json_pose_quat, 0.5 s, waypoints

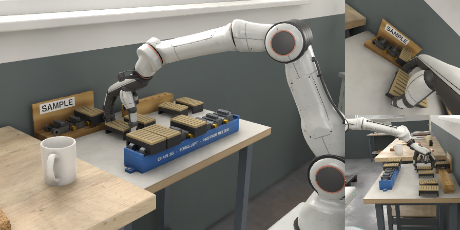R 744 120 40, 0 0 -100, 100 -7 0, 96, tips 22 12 178, 33 129 179, 9 130 178, -14 60 80, -31 59 72. Base. Camera -295 1049 538, 63 -71 -32, -75 -66 2
{"arm": {"position": [0.744, 0.120, 0.040], "rotation": [0.002, 0.732, 0.681, 0.000], "gripper": 0.096, "thumb": [0.022, 0.012, 0.178], "index": [0.033, 0.129, 0.179], "middle": [0.009, 0.130, 0.178], "ring": [-0.014, 0.060, 0.080], "little": [-0.031, 0.059, 0.072]}, "base": [0.000, 0.000, 0.000]}

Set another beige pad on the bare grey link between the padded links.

{"arm": {"position": [0.744, 0.120, 0.051], "rotation": [0.000, 0.732, 0.681, -0.001], "gripper": 0.082, "thumb": [0.023, 0.038, 0.175], "index": [0.033, 0.116, 0.179], "middle": [0.009, 0.116, 0.177], "ring": [-0.014, 0.060, 0.079], "little": [-0.030, 0.059, 0.072]}}
